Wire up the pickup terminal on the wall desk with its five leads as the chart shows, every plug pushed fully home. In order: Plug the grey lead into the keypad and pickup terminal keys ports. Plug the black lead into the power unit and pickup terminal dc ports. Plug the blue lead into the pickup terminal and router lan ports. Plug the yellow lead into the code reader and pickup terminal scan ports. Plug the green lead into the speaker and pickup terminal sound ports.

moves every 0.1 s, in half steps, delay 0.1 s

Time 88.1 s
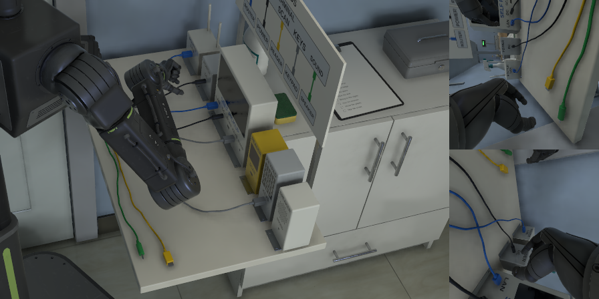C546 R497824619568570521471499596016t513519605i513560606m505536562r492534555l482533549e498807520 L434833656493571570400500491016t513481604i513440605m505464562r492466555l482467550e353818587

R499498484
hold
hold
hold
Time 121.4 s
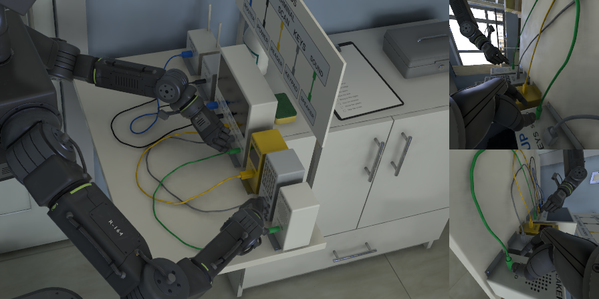C546 R550834518564573524465500594013t516522604i513557605m506537555r492535550l482534544e493776431 L528834581567570523468500595012t516477604i513442605m505463555r491465549l481466544e422803612

R395482465501502496500m499500505 L399484463500498500500m500500505
R388488465502502497500t499499500m499500505l500500501 L393490461t499501500m500501504r500501504l500500503
R395492468502502497500r500500502l500500501 L400494464r500500502
R411494474502500497500l500500501 L417496469m500500502l500500501
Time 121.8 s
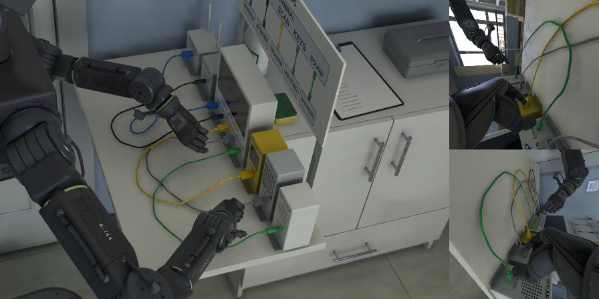C546 R535831512566572523466501594017t514519604i513560605m505536561r492534554l482533547e486770421 L512831575567570524467500594016t513481604i513440606m505464561r492466554l482467549e410806614

R443498484l500500501 L444498478499500502500r500500501
R469500493501500498500t499500500l500500501
Rl501499502
R496500499
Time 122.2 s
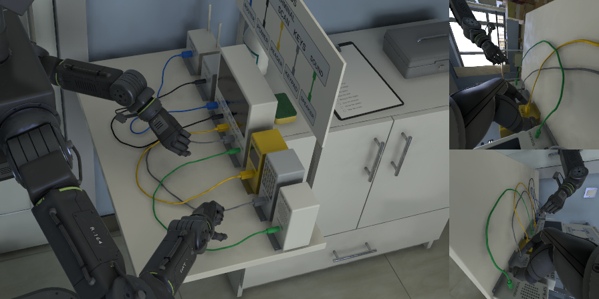C546 R526831510567571524466500594017t513519604i513560605m505536562r492534555l482533548e480768415 L504830572567571524467500594016t513481604i513440606m506464562r492466555l482467550e402808614

L497500500
Rl500500501
hold
hold
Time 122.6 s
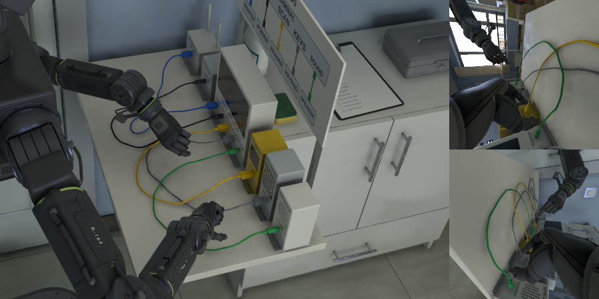C546 R526831510567571524466500594017t513519604i513560605m505536562r492534555l482532550e480768415 L504831572567571524467500594016t513481604i513440606m506464562r492466555l482467550e402808614

hold
hold
hold
hold
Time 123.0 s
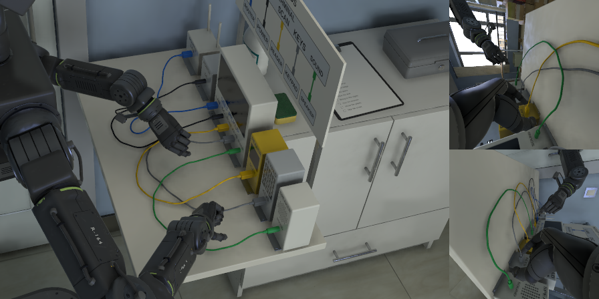C546 R526831510567571524466500594017t513519604i513560605m505536562r492534555l482532550e480768415 L504831572567571524467500594016t513481604i513440606m506464562r492466555l482467550e402808614

done
